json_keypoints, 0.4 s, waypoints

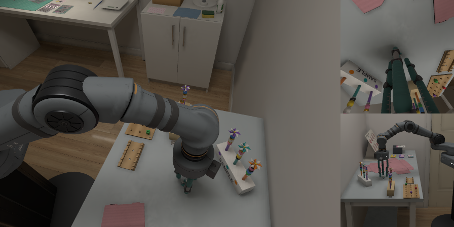R 635 -164 36, -1 0 -100, -96 -27 1, 46. Base. Camera 536 -385 647, 12 63 -77, 99 -17 1
{"arm": {"points": [636.3, -164.4, 156.1, 667.3, -155.1, 35.9, 603.7, -173.1, 36.2]}, "base": [0.0, 0.0, 0.000]}

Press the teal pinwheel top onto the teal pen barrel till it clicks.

{"arm": {"points": [634.0, -164.3, 136.2, 665.0, -155.0, 16.0, 601.3, -173.0, 16.4]}, "base": [-0.1, 0.1, 0.000]}
